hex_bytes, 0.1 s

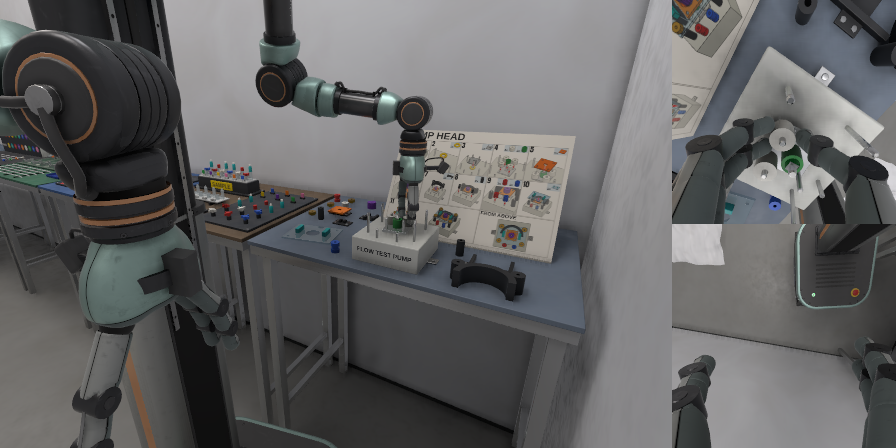R -146 237 236, 0 100 0, 30 0 95, 126, tips 0 -75 146, 12 74 147, -12 74 147. L 167 282 788, 0 100 0, -2 0 -100, 20, tips 0 19 145, 12 -17 146, -12 -18 147. Base. Camera 374, -1 35 94, 100 2 0

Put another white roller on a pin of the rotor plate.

8008008008008008000008008008008008008008008008007FD7FD7F7800800800D168008008008007F4800800800800800800800
